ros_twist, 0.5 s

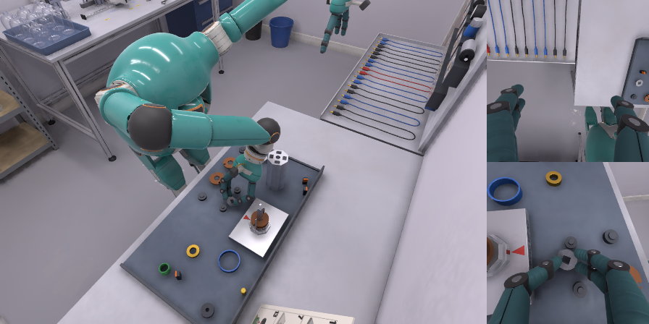R 455 -209 35, -17 -50 -85, -99 12 12, 18, tips 0 -17 145, 12 17 146, -12 18 146. L 485 348 301, 0 0 -100, 0 -100 0, 126, tips 0 75 145, 12 -74 147, -12 -74 147. Base. Camera 748 -564 728, -38 54 -76, 83 55 -2

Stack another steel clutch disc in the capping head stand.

right_twist: {linear: {x: -0.017, y: 0.003, z: -0.003}, angular: {x: 0.45, y: -0.11, z: 0.25}}
right_gripper: {position: 0.014}
right_thumb: {thumb_x: 0.000, thumb_y: -0.001, thumb_z: 0.000}
right_index: {index_x: 0.000, index_y: 0.000, index_z: 0.000}
right_middle: {middle_x: 0.000, middle_y: 0.000, middle_z: 0.000}
left_twist: {linear: {x: 0.000, y: 0.000, z: 0.000}, angular: {x: 0.00, y: 0.00, z: 0.00}}
left_gripper: {position: 0.126}
left_thumb: {thumb_x: 0.000, thumb_y: 0.000, thumb_z: 0.000}
left_index: {index_x: 0.000, index_y: 0.000, index_z: 0.000}
left_middle: {middle_x: 0.000, middle_y: 0.000, middle_z: 0.000}
cmd_vel: {linear: {x: 0.000, y: 0.000}, angular: {z: 0.000}}
